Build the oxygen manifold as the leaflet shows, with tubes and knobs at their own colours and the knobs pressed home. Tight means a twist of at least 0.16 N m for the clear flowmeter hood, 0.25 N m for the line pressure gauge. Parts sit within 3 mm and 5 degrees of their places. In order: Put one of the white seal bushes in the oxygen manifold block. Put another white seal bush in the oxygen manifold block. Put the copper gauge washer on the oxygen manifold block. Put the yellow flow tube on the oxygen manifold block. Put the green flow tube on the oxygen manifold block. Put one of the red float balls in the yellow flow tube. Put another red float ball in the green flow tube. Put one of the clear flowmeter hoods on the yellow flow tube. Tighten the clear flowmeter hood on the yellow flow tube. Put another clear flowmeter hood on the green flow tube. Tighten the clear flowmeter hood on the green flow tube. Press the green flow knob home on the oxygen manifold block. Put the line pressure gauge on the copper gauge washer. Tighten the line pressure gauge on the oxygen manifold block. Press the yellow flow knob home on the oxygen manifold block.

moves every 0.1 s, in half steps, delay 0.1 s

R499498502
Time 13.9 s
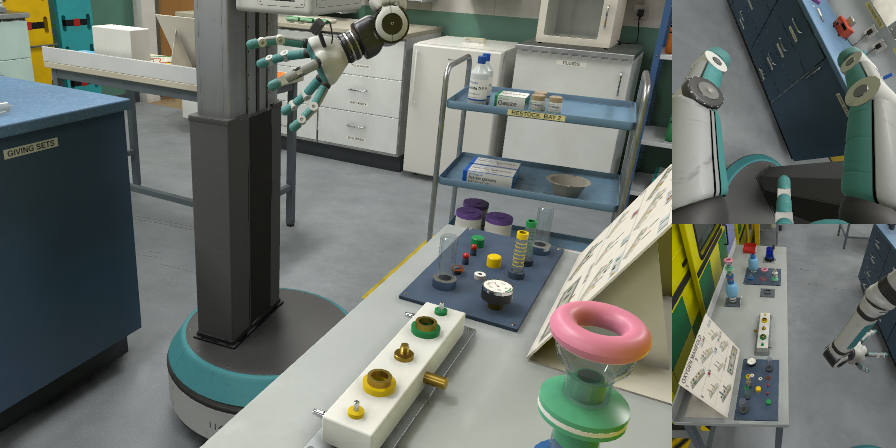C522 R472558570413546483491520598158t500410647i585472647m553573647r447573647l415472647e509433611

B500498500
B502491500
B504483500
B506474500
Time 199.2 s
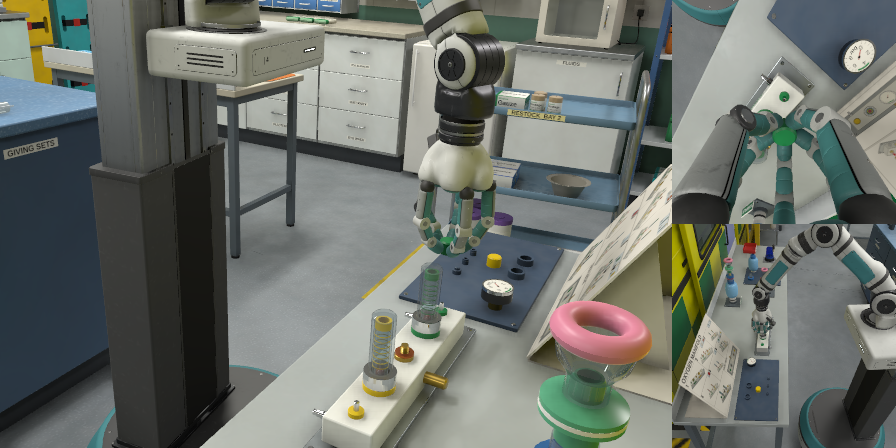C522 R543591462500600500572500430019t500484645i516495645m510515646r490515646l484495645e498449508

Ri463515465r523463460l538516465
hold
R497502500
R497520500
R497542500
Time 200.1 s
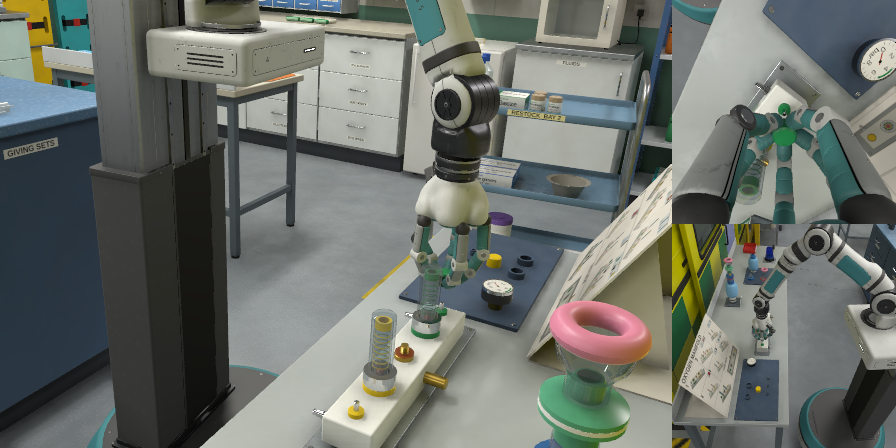C522 R543605462500600501572501430019t500485645i516495645m510515646r490515646l484495645e502457504

R500532500
R499520502
R499514502
R499512502
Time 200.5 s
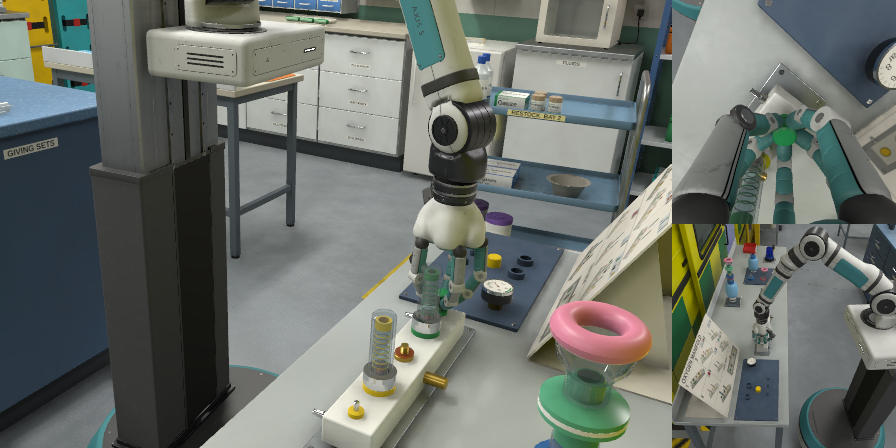C522 R543612462500600500572500430019t500485645i516495645m510515646r490515646l484495645e505463501

R499510502
R499506502t499527480i464516465m476464461l537517465
hold
hold
R496510502
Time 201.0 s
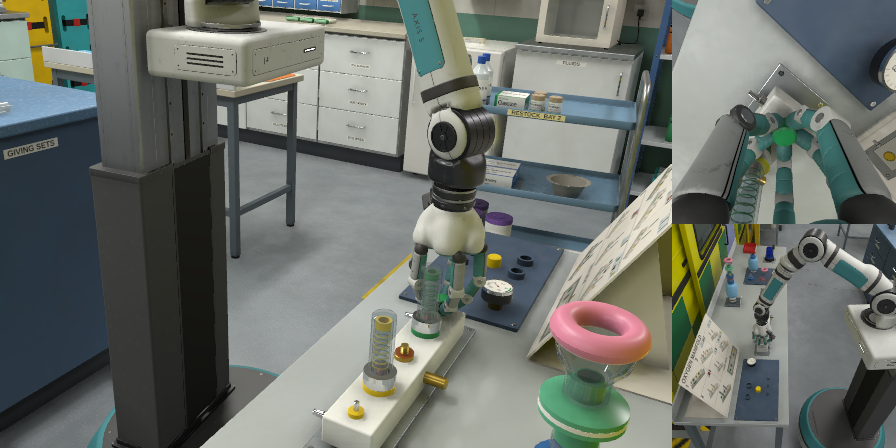C522 R543614462500600500572500430019t500484645i516495645m510515646r490515646l484495645e505465500

R494516505
R493524507
R493530507t500529477i462512464m476465463r525465463l540512464
R491534509
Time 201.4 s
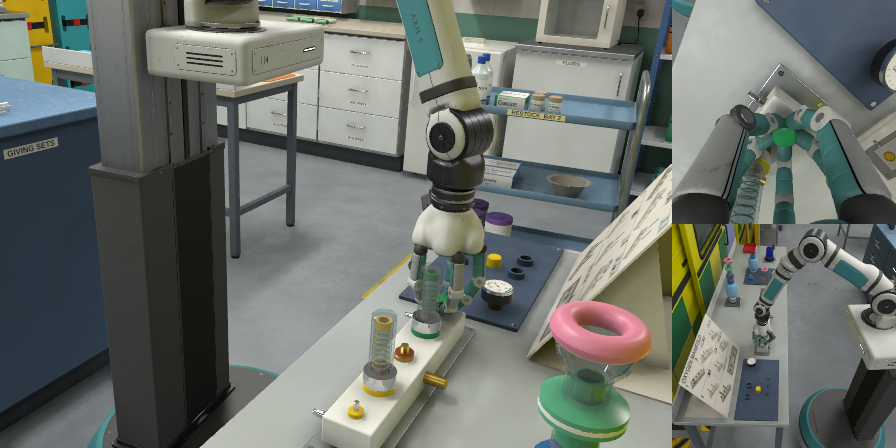C522 R543614462501600499572499430019t500485645i515495645m510515646r490515646l484495645e506465500

R491534509
hold
hold
R493526507
R494520505
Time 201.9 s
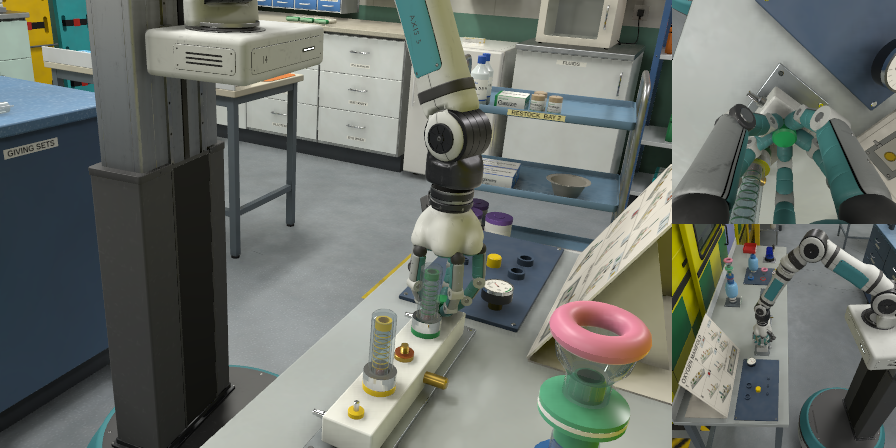C522 R543614462501600499572498430019t500485644i515495644m510515645r490515646l484494645e506465500

R494514505
R497510505
R497508505
hold
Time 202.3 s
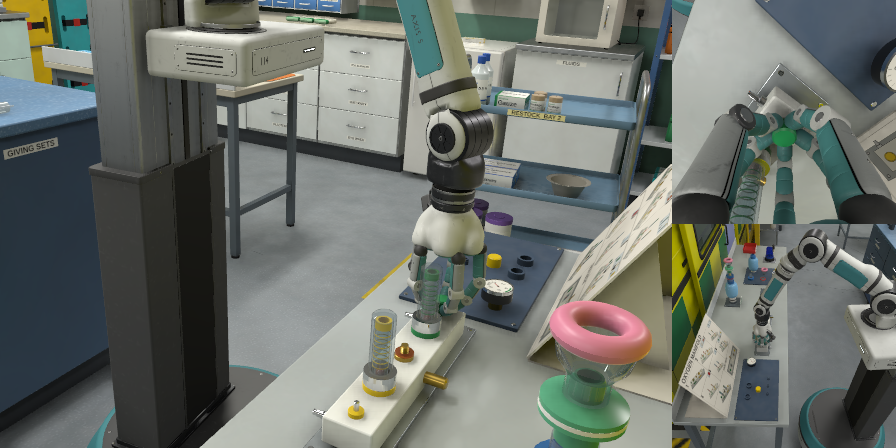C522 R543614462501600499572499430019t500484645i515494645m510515645r490515646l484494645e506465500

hold
R498500503
R498494503
R498492503
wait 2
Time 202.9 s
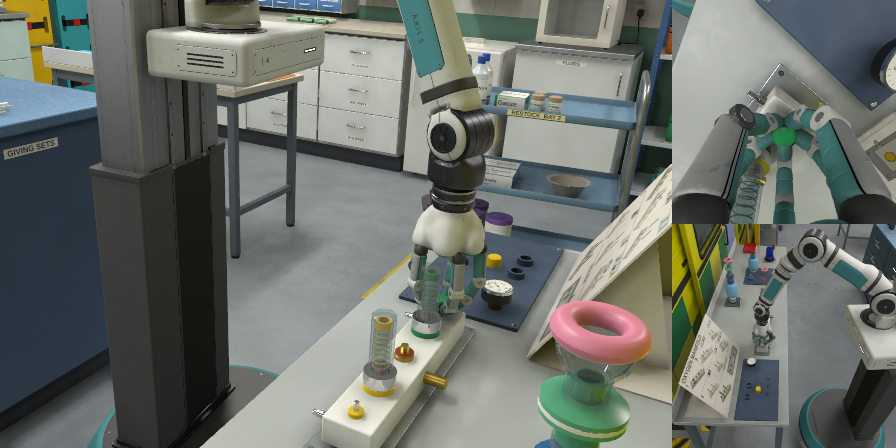C522 R543614462500600500572500430019t500484645i515494645m510515646r490515646l484494645e505465501

Rt500516491i478507486m486480485r514480485l523508485
Rt500499500i499500500m500499500r500499500l501500500
Ri500500499m500501500r500501500l500500499
Rt500500499i500500499l500500499
Rt500500499m500500499r501500499l501500499
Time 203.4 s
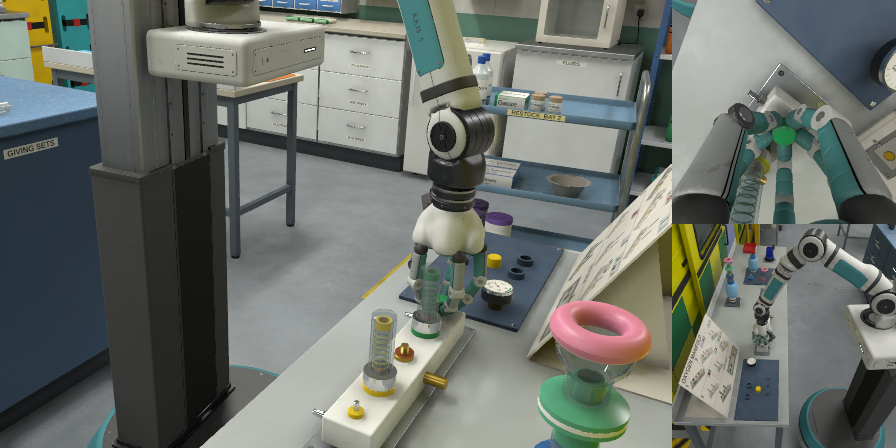C522 R543614462500600500572500430023t500482646i517494646m511517647r488517647l482494646e505464501

Ri500500499r500499499l500500499
Rt500496500i503499499m502501499r499501499l498499499
Rt500497500m502501499
Rt500498500r499501499l498499500
Rm500501500l499499500
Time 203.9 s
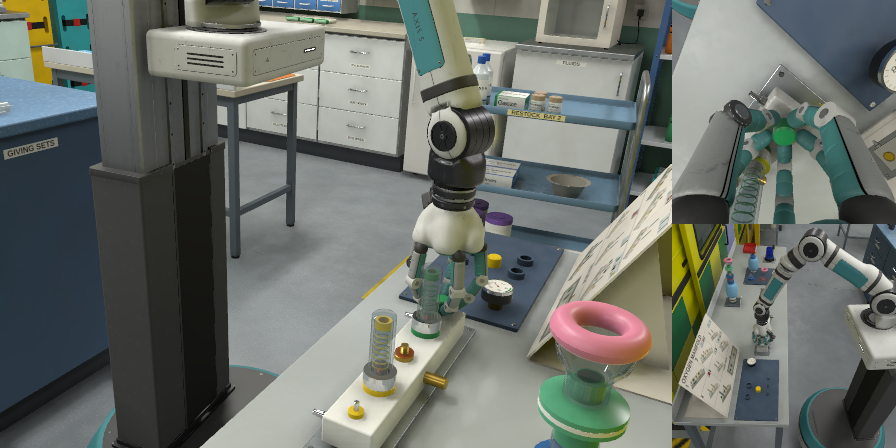C522 R543613462500600500572500430028t500479645i519493644m513518646r487519646l480493645e505464501

hold
hold
R498478499t500499500i501500501m501500500l499500500
R502458504498504499500t500496501i504499502m502502501r498502501l497500501
R526454523495512494500t500492501i508498502m504505501r496505501l493498501
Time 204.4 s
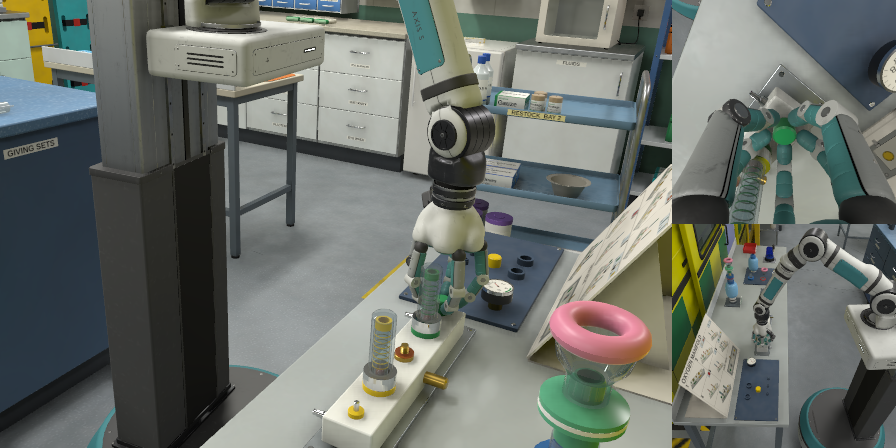C522 R543612462500600500572500430030t500479645i520493645m513519646r487520646l479492645e505463501

R551464546489522488500t500489501i510497501m506508501r494507501l490497501
R566472559488526482500t500488500i512496500m507509500r493509500l488497500
R570478564488526479500t500490500i510497500m507508500r494508500l490497500
R570482561494526488500
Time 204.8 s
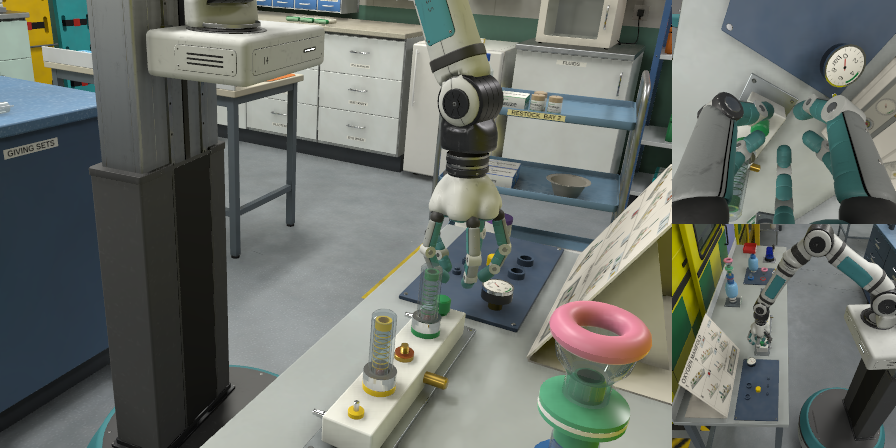C522 R553604470508599493561490422049t500467646i530490646m518526647r481526647l470490646e506456509

R564484555500526500500
R553488542504528508500t500499501
R538492529505526511500
R518496515503516507500
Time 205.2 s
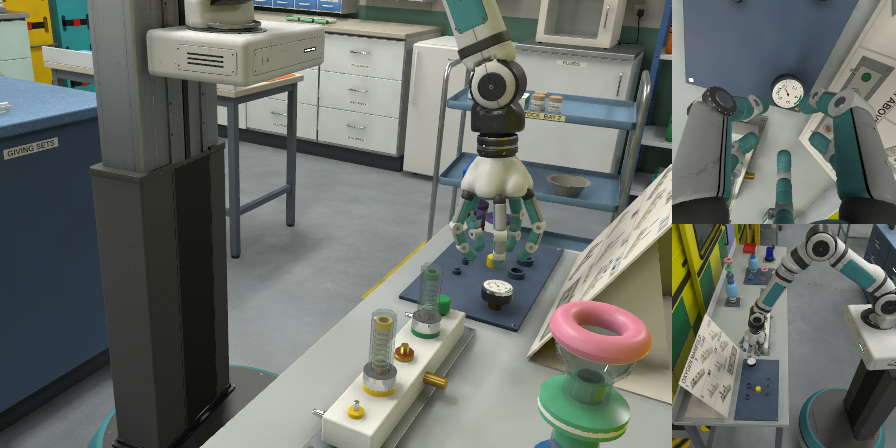C522 R567601481508599489544487411062t500461646i537488646m523531647r477531647l463488646e513455519

R504496505
hold
hold
hold
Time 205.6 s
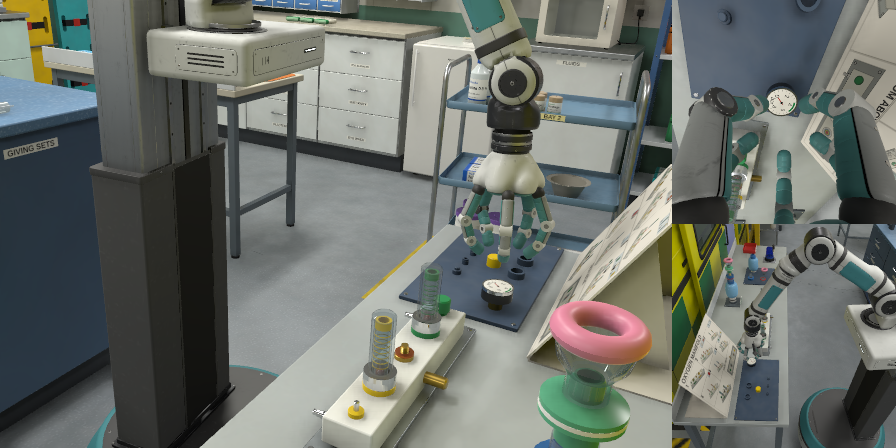C522 R570600483504599490538489408062t500461647i537488646m523531647r477531647l463488646e514456520

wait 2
R497500498
hold
R498498499
hold
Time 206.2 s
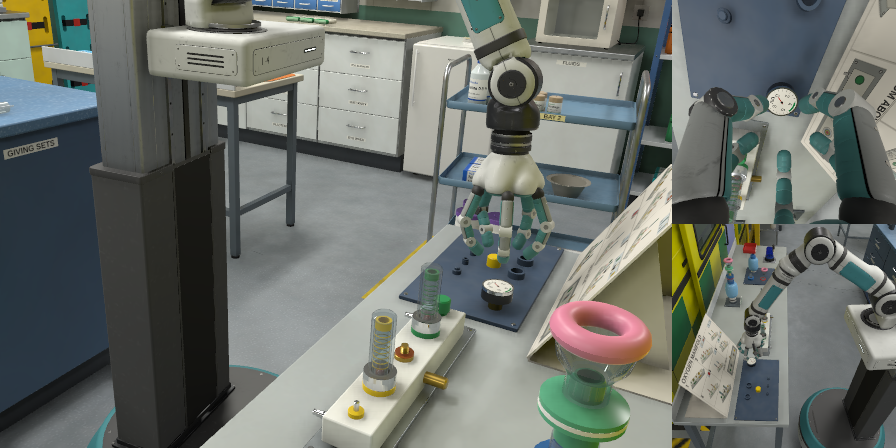C522 R569601483504599490538489408062t500461647i537488646m523531647r477531647l463488646e514456520

hold
R498522499
R498546499
R497562500
R497564500
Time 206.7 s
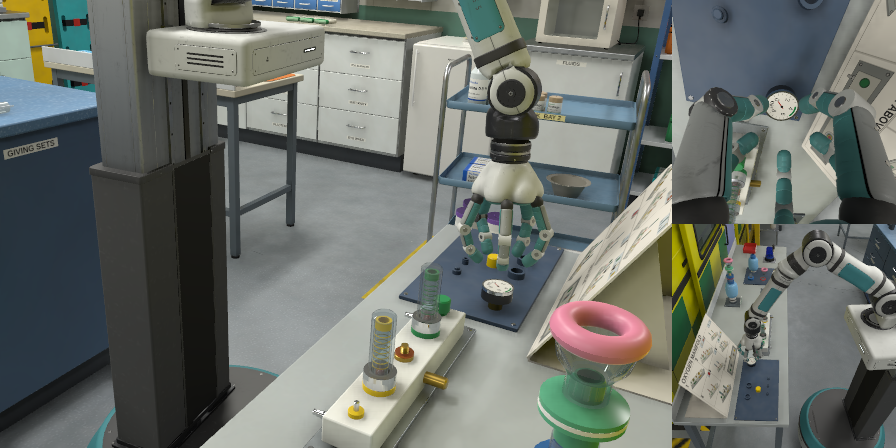C522 R570605483504599490538489408062t500461647i537488646m523531647r477531647l463488646e516460519

R497556500500500500500
R497542500
R498520499
hold
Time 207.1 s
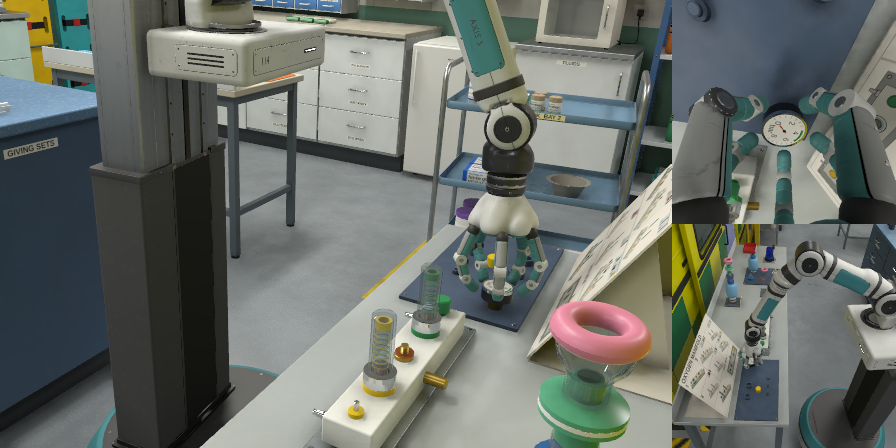C522 R570618483504599490538490408062t500461647i537488646m523531647r477531647l463488646e520469516

R497498500
Rt500502500i499500500m499499500r501498500l501500500
Rt500506500i496501500m497496500r503496500l504501500
Rr503496500
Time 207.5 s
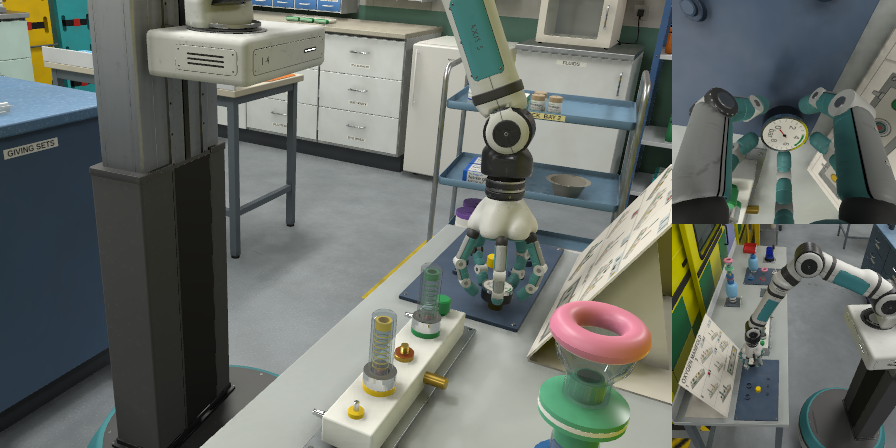C522 R570618483504599490538489408058t500463647i536488646m522530647r478530647l464488646e521469516

Rt500506500i496501500m497496500r503496500l504501500
Rt500506500i496501500m497496500r503496500l504502500
Rt500506500i496501500m497496500r503496500l504502500
Rt500500499i496502500m499499500r501498500l504501500
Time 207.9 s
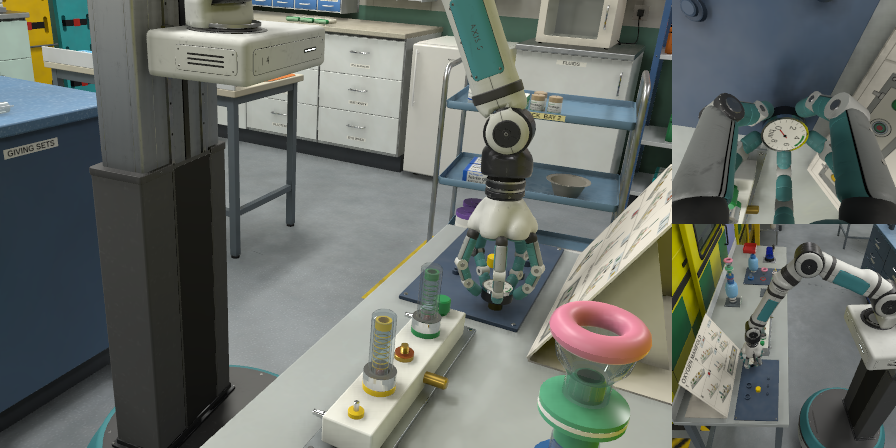C522 R570618483504599490538489408048t500469647i531490646m520526647r481526647l469490646e521469516

Ri496502500m500500499r500500499l504501500
Rt500502499i499500500m499499499r501498499l499500500
Rt500508498i493502497m494493497r506492497l506502498
Rt500513496i486504494m490487494r510486494l513504494
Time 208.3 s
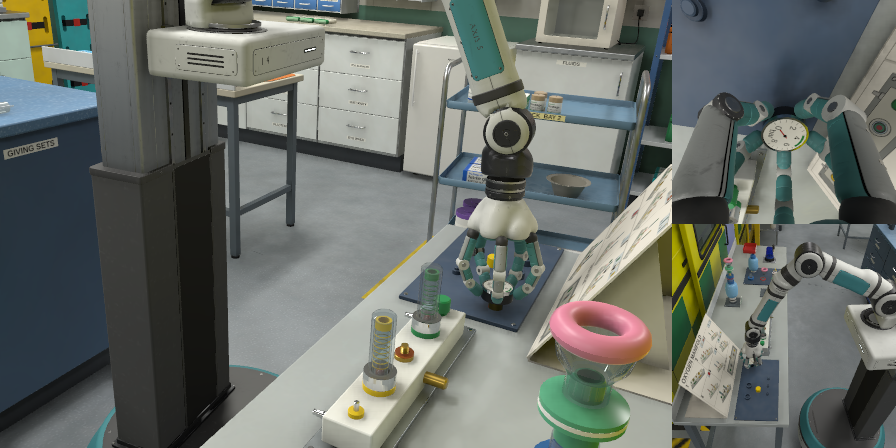C522 R570618483504599490538489408048t500469647i530490647m519527647r481526647l470490647e521469516

Rt500515494i482506491m488483491r513483491l518506491
Rr512483491
Ri483506492l517505493
Rl516505493
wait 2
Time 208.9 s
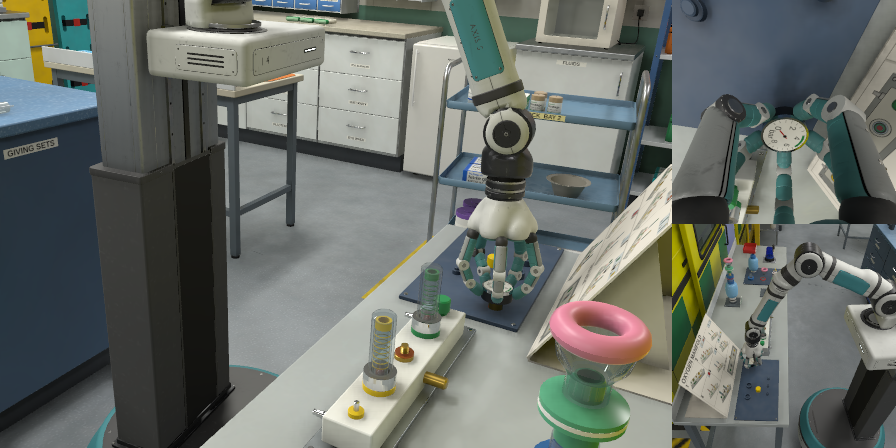C522 R569619483504599490538489408045t500471647i528491646m518525646r482525647l472491646e521469516

R498474499
R497444498501498498500
R492418494499490492500
R483404486494482484500
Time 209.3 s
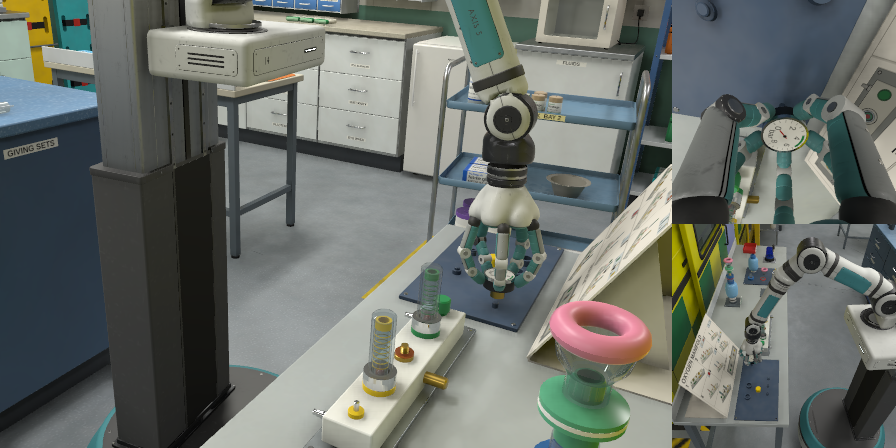C522 R569611483505599490539489409045t500471647i528491646m518525646r482525647l472491646e519465517

R469404468489478480500
R456412452485478480500
R443426438481478482500
R437438429474480484500
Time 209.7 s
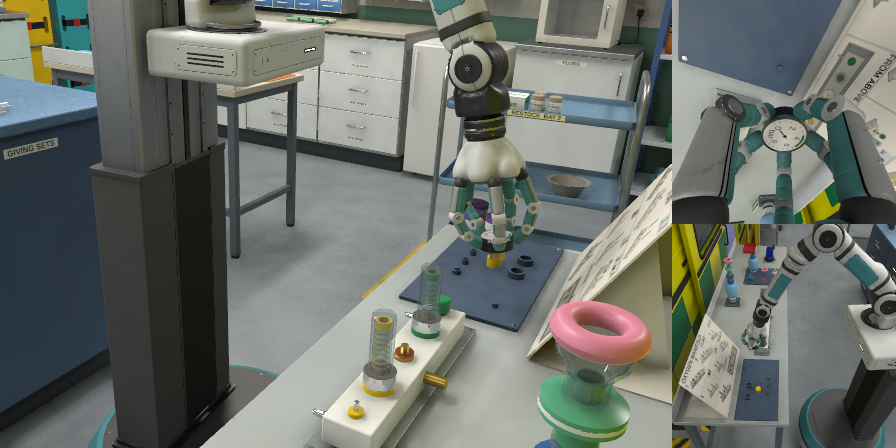C522 R563591475522596483551474418045t500471647i528491646m518525646r482525647l472491646e506448518

R436452428471480489500
R436462428472482495500
R433470421484482509500
R429476413498482523500
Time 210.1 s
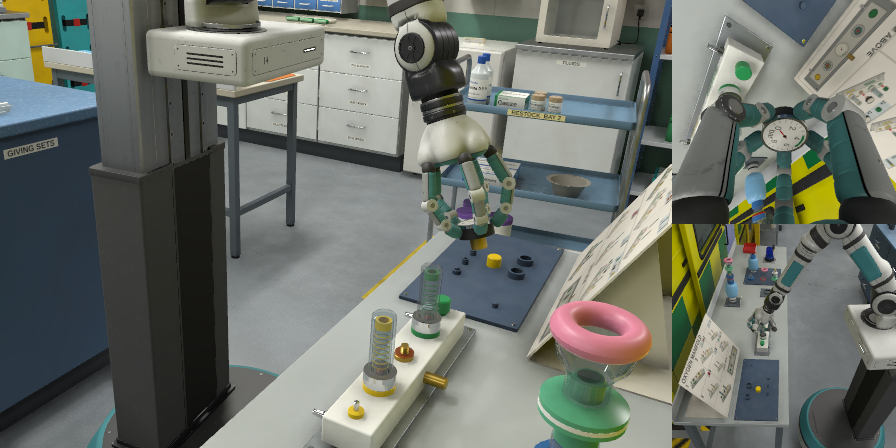C522 R548581457529590469562457434045t500471647i528491646m518525646r482525647l472491646e491438515

R427486409509480529500
R427498412514480529500
R434518420519480525500
R442536430521478519500t500515493i484506493l516504493
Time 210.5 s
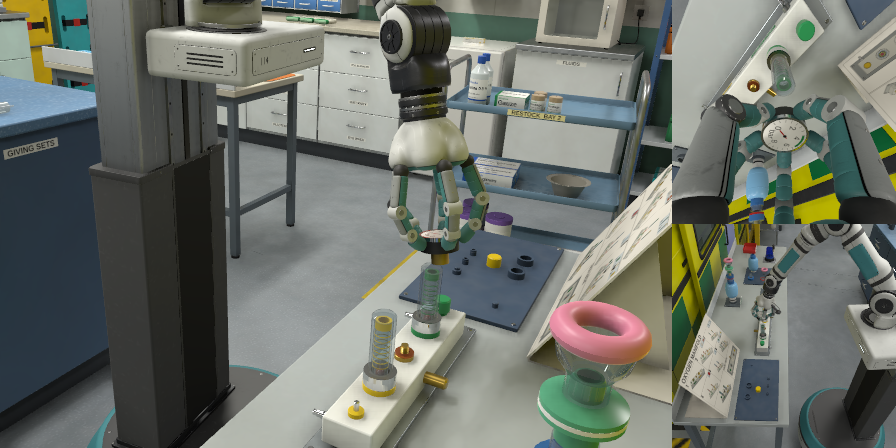C522 R534580440516597479576475441045t500471647i528491646m518525646r482525647l472491646e487441508

R458546451518476513500
R478546475514478508500
R492530494509486504500
R497510500
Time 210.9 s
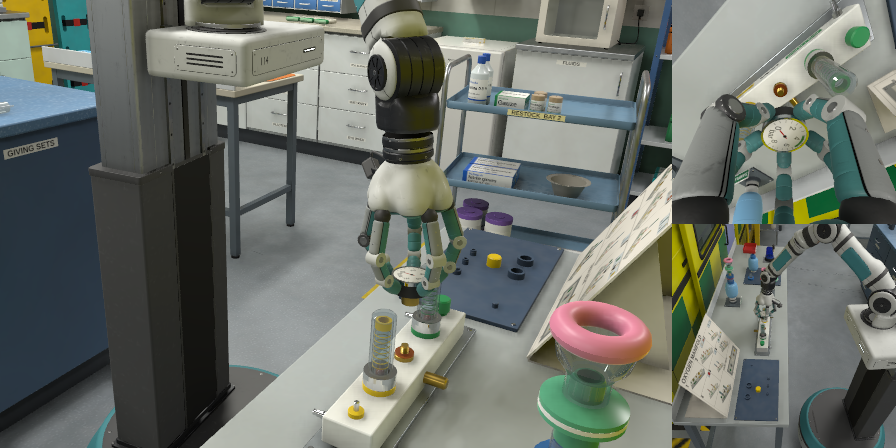C522 R527591431509599495587490452045t500471646i528491646m518525646r482525647l472491646e486454494

hold
hold
hold
hold
R500496503
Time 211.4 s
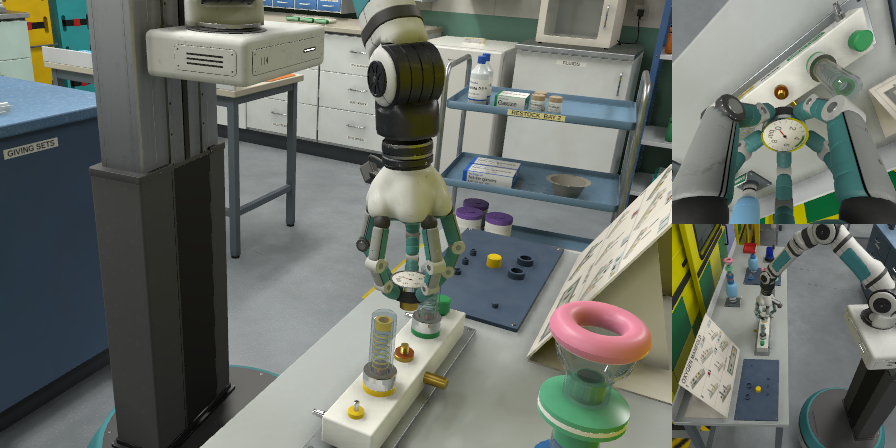C522 R527591431509599495587490452045t500471646i528491646m518525646r482525647l472491646e486454494

hold
hold
hold
R498514503
R498532503
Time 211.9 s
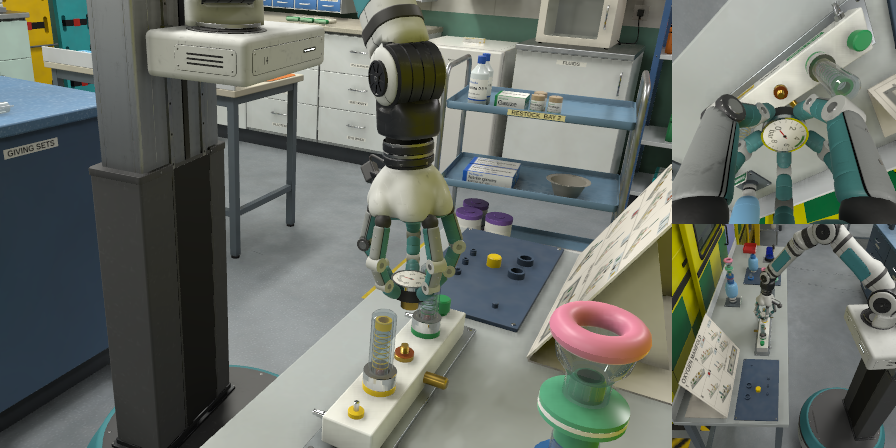C522 R527591431509599495587490452045t500471646i528491646m518525646r482525647l472491646e486454494

R498544503
R499546502
R499540502
R499530502
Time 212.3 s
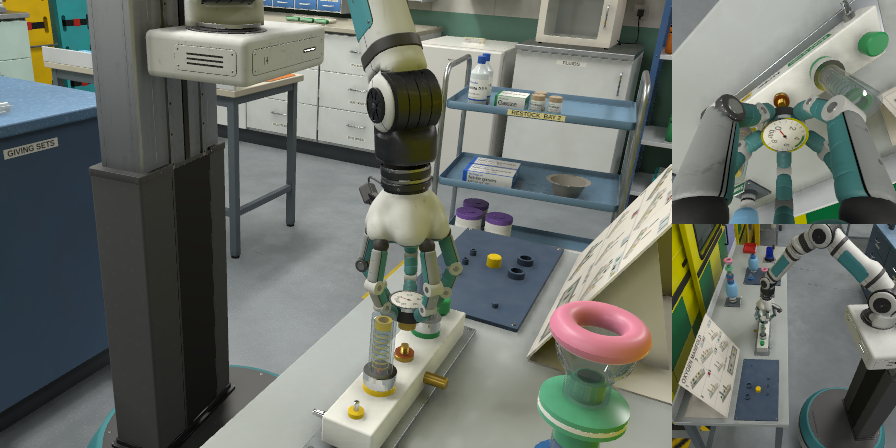C522 R527600432509599495587490452045t500471646i528491646m518525646r482525647l472491646e488459491

R498520503
R498514503
R499510502i485506493r511482490
R499508502
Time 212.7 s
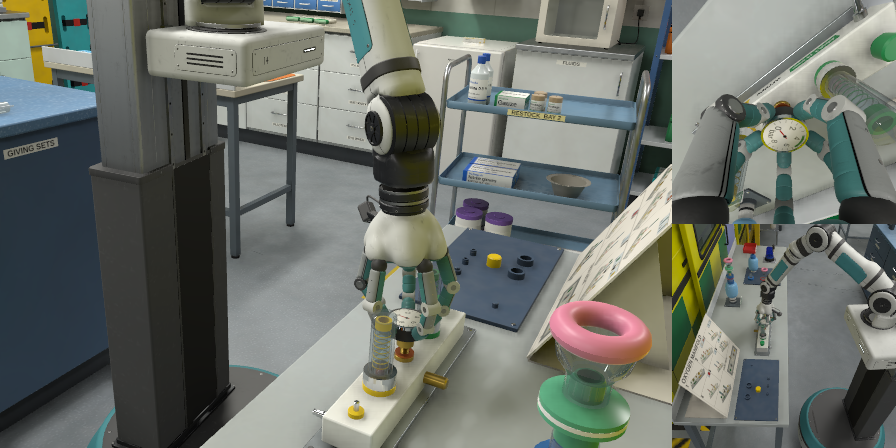C522 R527605432509599495587490452045t500471646i528491646m518525646r482525647l472491646e489463489

hold
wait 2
Rt500508497i492503497m494492496r506491496l508502497
Rt500499500i499500500m500499500r500499500l501500500
Ri501500500m501500500r499500500l499500500
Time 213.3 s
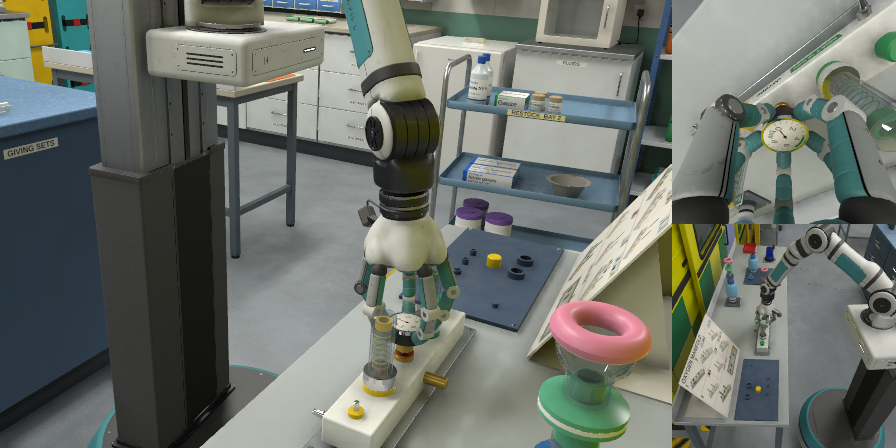C522 R527607432509599495587490452047t500471646i529491646m519526646r481526647l471491646e490464489

Rt500499500m501500500
R499502502t500499500i501500500r500500499
Ri501499500m501500500l499499500
Rt500495500i505498500m502504500r498503500l496498500
Rt500495500m503504500r498504500l494498500
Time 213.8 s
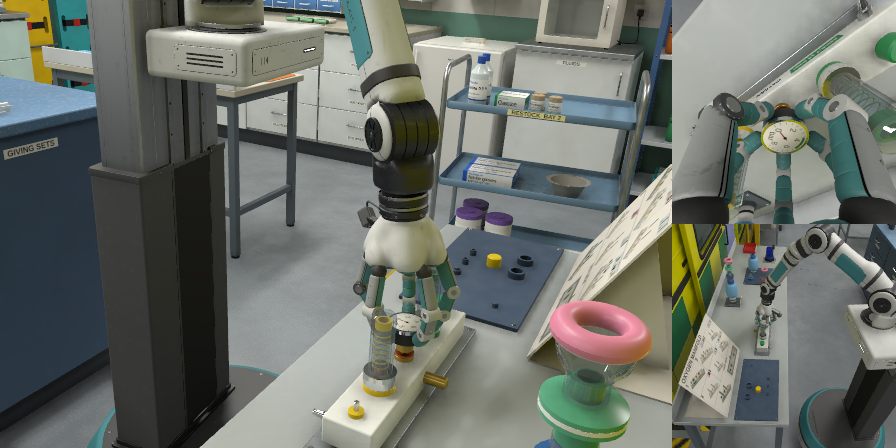C522 R527607432509599495587490452050t500469647i531490646m520527647r480527646l469490646e490464489

Ri503499500m502503500l496499500
Rt500498500m501500500r500501500l499500500
Rm499499500
Rm499499500
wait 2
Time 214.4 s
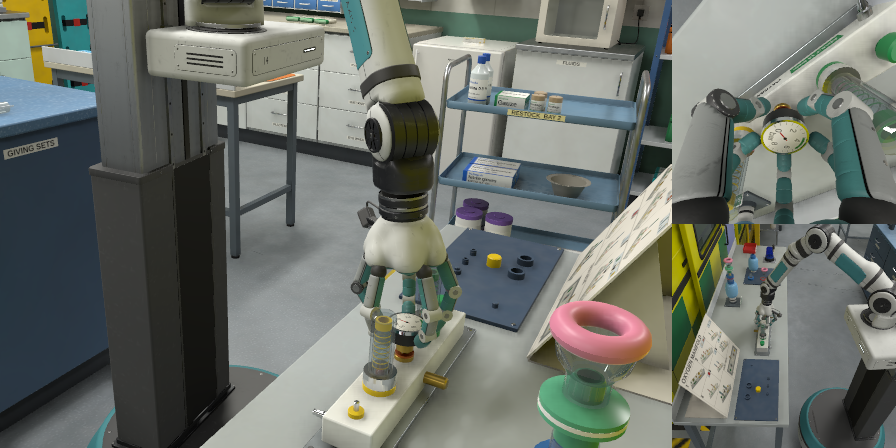C522 R527607432509599495587490452058t500464647i534489646m521530647r478530647l465489646e490464489

R499478502
R499460502502500501500t500502500i499500500m499498500r501498500
R502456501506498509500t500505500i496501500m497496500r503496500l504501500
R503464502509498519500t500508500i492502500m495493500r505493500l507502500
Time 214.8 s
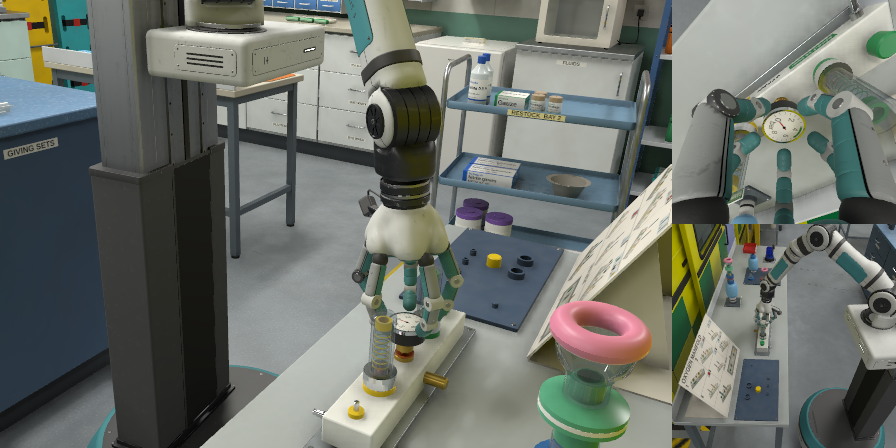C522 R527602432508600496587491452055t500465647i534489646m521529647r479529647l466489646e489461490

R504476498507494515500t500510500i490503500m494491500r506491500l510503500
R500490500503488507500t500511500i489504500m493491500r507491500l511503500
R496498502500474500500t500511500i489504500m493490500r507490500l511503500
R499498502500456500500t500510500i489504500m493491500r507491500l511503500
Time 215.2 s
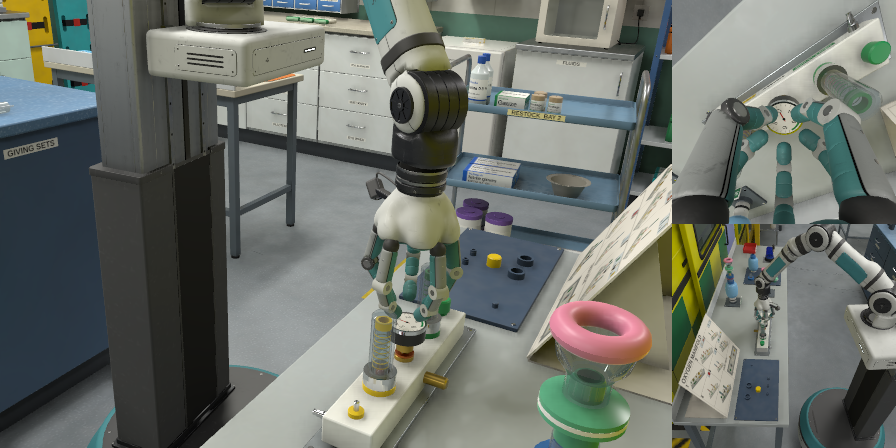C522 R527598431500600500591500459032t500477647i523493647m514519647r486520647l476492646e491461491

R499498502500430500500t500505500i495501500m496495499r503495499l505502500
R500498503500406500500t500504500i495501500m497496499r503496499l505502500
R499498502500394500500t500503499i496501498m497496498r503496498l503501498
R499498502500392500500t500506497i491503495m494492495r506492495l509503495
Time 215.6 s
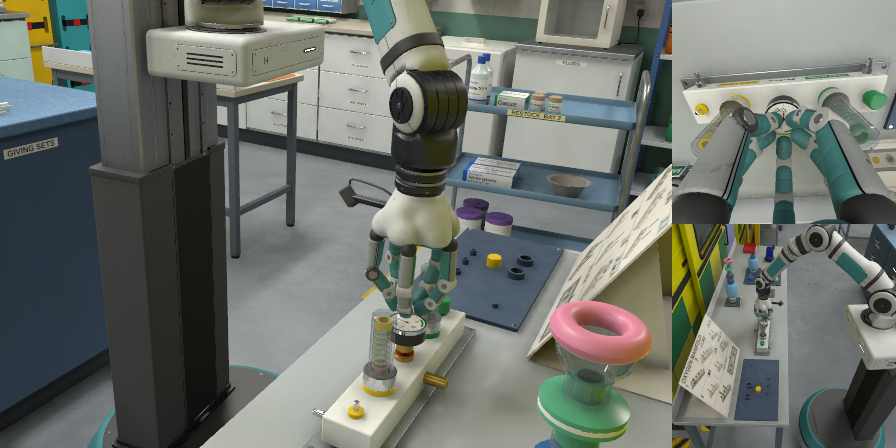C522 R527598431500600500599500515015t500485647i515495647m509512647r491513646l484495647e491461491

R499498502500392500500t500501500i499500500m501500500r500501500l501500500
R499498502500394500500t500498501m502502502r499502502l499500502
R499498502500394500500t500498501m502503502
R499500502500400500500
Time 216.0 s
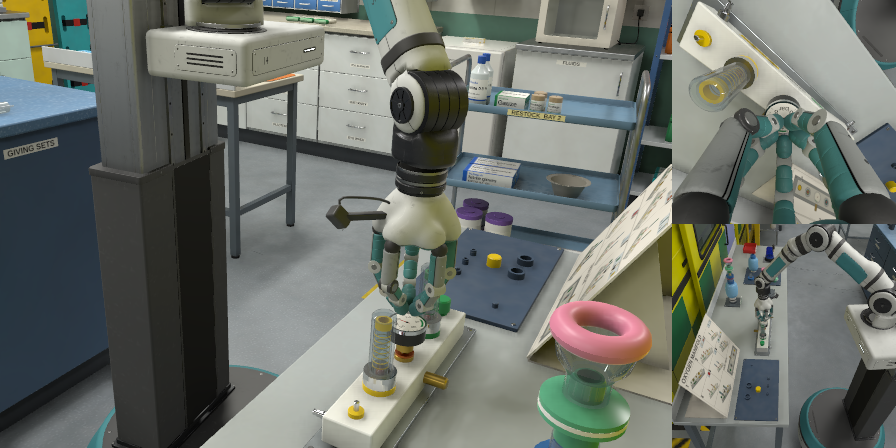C522 R527598431499600500558500581012t500486646i513495646m508511646r492512646l486495646e491461491

R499510502500436500500
R499520502
R498516503
hold
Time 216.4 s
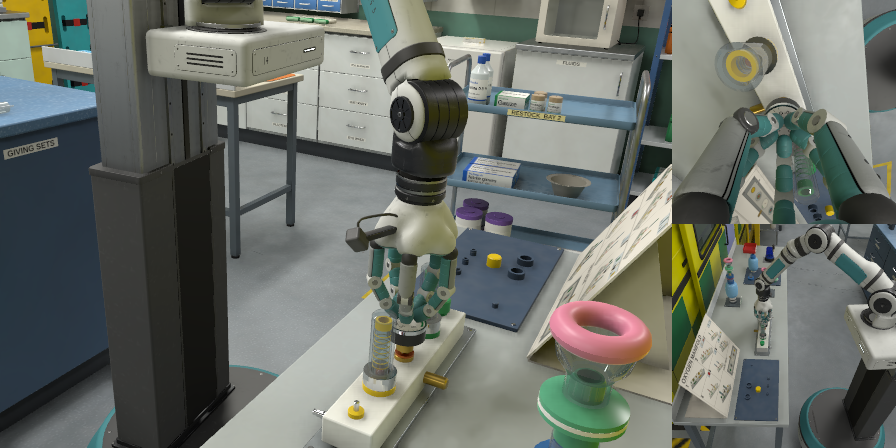C522 R527601431499600500524500597013t500486646i513495647m509512647r492512647l486495647e491464490

hold
R499498502
R499500502
R499508502
R499514502500506500500
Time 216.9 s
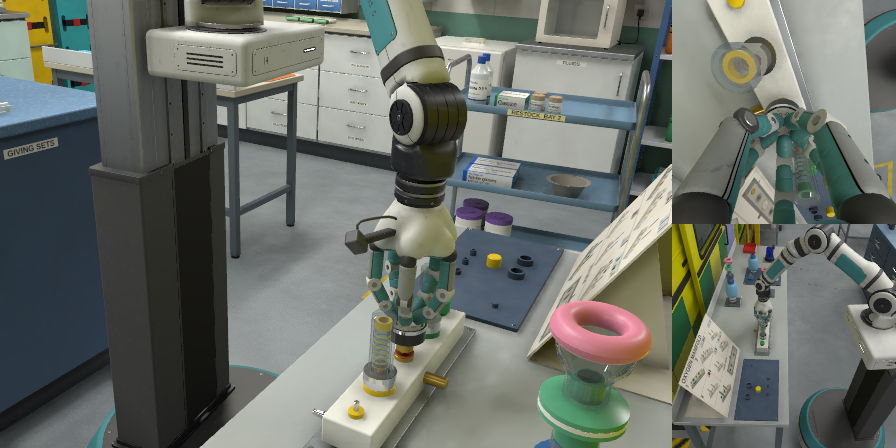C522 R527602431499600500524500597013t500486646i513495647m509512647r492512647l486495647e491464490

R499512502498544499500
R499510502498584499500r499500500
R499510502500604500500m499500500
R499510502500610500500i501501500
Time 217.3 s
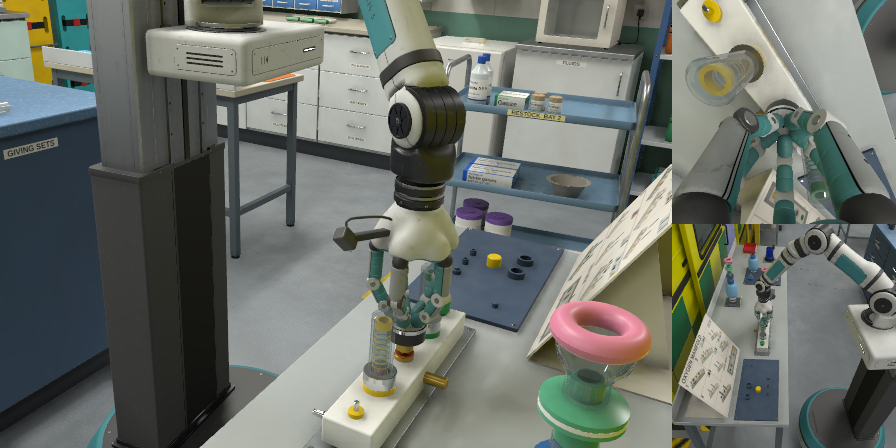C522 R527603431500600500552500585013t500486646i513495646m509511646r492512646l486496646e492464490

R497510500500610500500
R497510500500610500500r498500500
R496510502500610500500
R496508502500608500500
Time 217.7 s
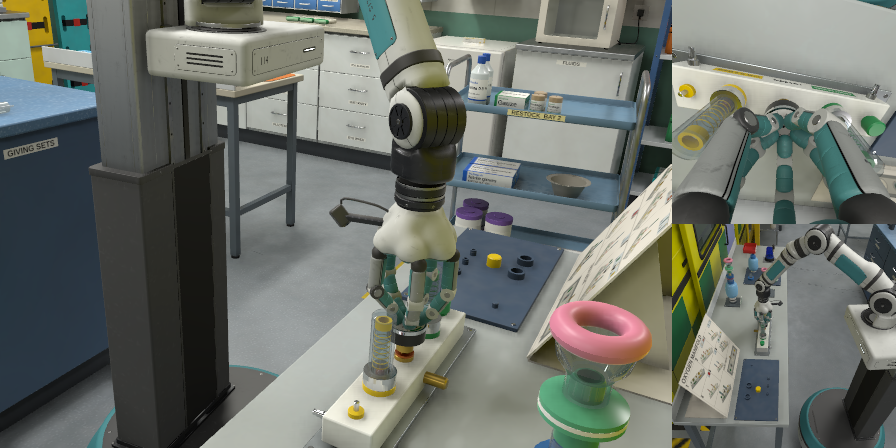C522 R527603431500600500598500521013t500486646i513495646m509511646r492512646l486496646e492465490

R496508502500608500500t500499501i501501501m498501501r500500501l500499501
R496508502500610500500
R498510503500610500500
R497510505500610500500
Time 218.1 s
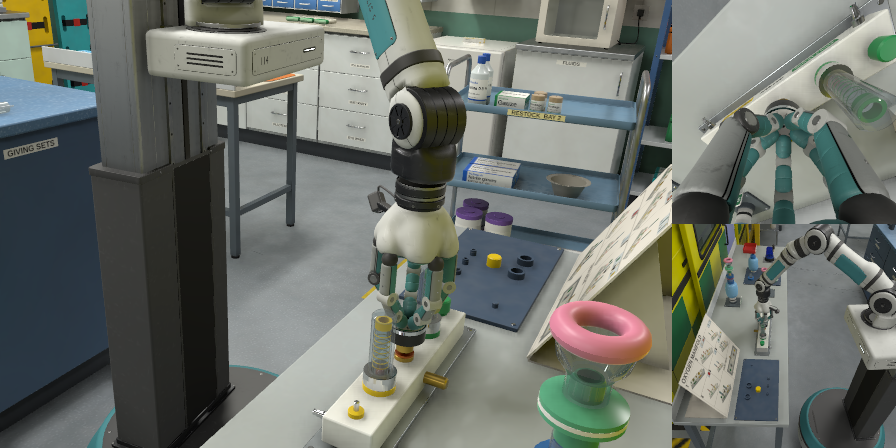C522 R527603431500600500583500445013t500486647i513495647m509511647r491511647l486496647e492465490

R497510505501610498500m498502500r501501500
R497510505503610500500
R497510505502610501500i502501500m498502500l499498500
R498510503500610500500
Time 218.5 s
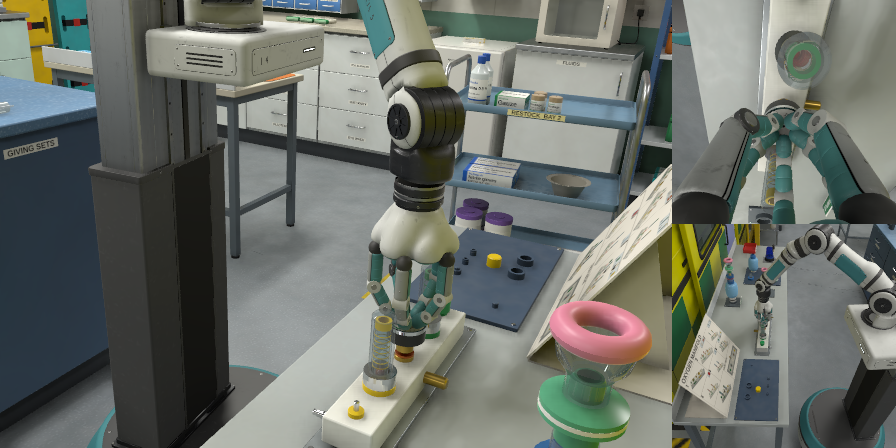C522 R527603431500600500518500402012t500486647i513496647m508512647r492512647l487497647e491465490

R498510503500608500500
R498510503500608500500
R499510504500610500500t500498501i501500501
R499510504500610500500m500501500
